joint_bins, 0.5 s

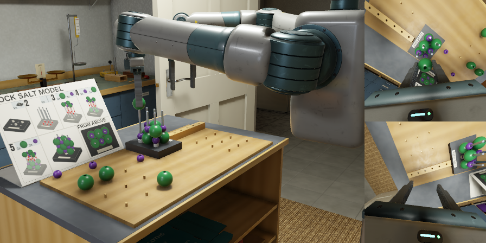R joints 100 31 -98 67 -82 91 -119, 750 -260 215, 0 0 -100, 42 91 0, 80. L joints 98 4 -98 53 -80 88 -86, 748 -2 196, 0 0 -100, -70 71 0, 46. Torso joints 753. Base. Camera -219 942 502, 61 -75 -27, -78 -63 -2

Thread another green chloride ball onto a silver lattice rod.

128 128 128 128 128 128 128 159 109 128 122 129 117 110 129 84 128 128 128 128
